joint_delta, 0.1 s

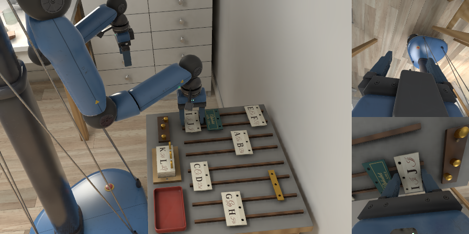R joints -17 3 98 0 -101 -60, 436 -107 20, 0 0 -100, -97 22 0, 57. L joints 18 -21 133 0 -111 -18, 281 280 90, 0 0 -100, 0 -100 0, 94. Torso joints 720. Base. Camera 143 -1017 880, 19 73 -66, 95 -29 -5

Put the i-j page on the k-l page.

R500500502500499501493 B500500500
